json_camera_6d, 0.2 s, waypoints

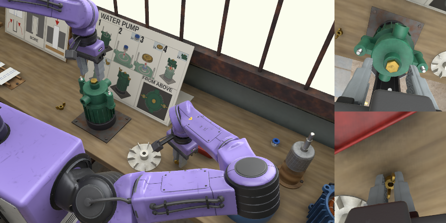R 42 160 1014, -2 69 72, 66 55 -51, 16. L -240 -123 995, -3 69 73, 89 35 -30, 54. Base. Camera 863, 2 -69 -72
{"right": {"position": [0.042, 0.160, 1.014], "rotation": [0.752, -0.463, 0.469, 0.659, 0.553, -0.510], "gripper": 0.016}, "left": {"position": [-0.240, -0.123, 0.995], "rotation": [0.455, -0.639, 0.620, 0.890, 0.346, -0.297], "gripper": 0.054}, "base": [0.000, 0.000, 0.000]}

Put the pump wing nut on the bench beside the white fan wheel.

{"right": {"position": [0.041, 0.164, 1.017], "rotation": [0.753, -0.465, 0.466, 0.658, 0.554, -0.510], "gripper": 0.000}, "left": {"position": [-0.237, -0.119, 0.992], "rotation": [0.456, -0.638, 0.620, 0.890, 0.343, -0.302], "gripper": 0.054}, "base": [0.000, 0.000, 0.000]}
